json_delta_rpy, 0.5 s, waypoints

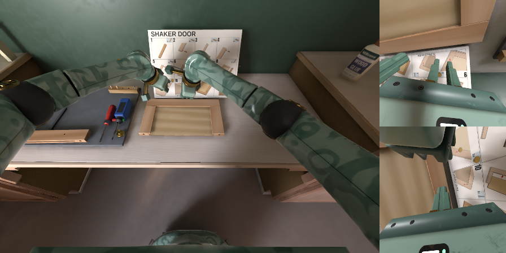R 687 32 843, 37 28 -89, 93 -2 38, 0. L 720 120 848, 49 -21 -84, 45 89 3, 18. Base. Head 0 53. Camera 181 0 1271, 60 0 -80, 0 -100 0

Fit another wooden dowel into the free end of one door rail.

{"right": {"position": {"x": -0.3, "y": 0.2, "z": -0.3}}, "left": {"position": {"x": 22.0, "y": 7.2, "z": 1.2}, "rotation": {"roll": -2.6, "pitch": -1.8, "yaw": 5.7}}, "base": {"forward": 0.0, "left": 0.1, "turn_left": 0.0}}
